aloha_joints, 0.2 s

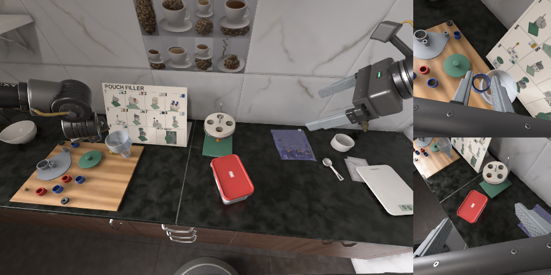R joints 112 67 -68 138 -74 19 -64, 427 -260 466, 41 49 -77, 83 -55 9, 110. L joints 107 41 -127 113 -76 -40 21, 580 425 232, 54 43 -72, 61 -79 -1, 31. Torso joints 864. Base. Camera 128 -1 707, 66 -1 -75, -1 -100 0
[1.859, 0.724, -2.217, 1.971, -1.330, -0.700, 0.361, 0.28, 1.952, 1.170, -1.180, 2.406, -1.291, 0.338, -1.119, 1.00, 0.864, 0.000, 0.000, 0.000]

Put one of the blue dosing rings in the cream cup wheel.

[1.859, 0.650, -2.161, 1.912, -1.248, -0.657, 0.207, 0.00, 1.952, 1.170, -1.179, 2.407, -1.291, 0.338, -1.119, 1.00, 0.864, 0.000, 0.000, 0.000]
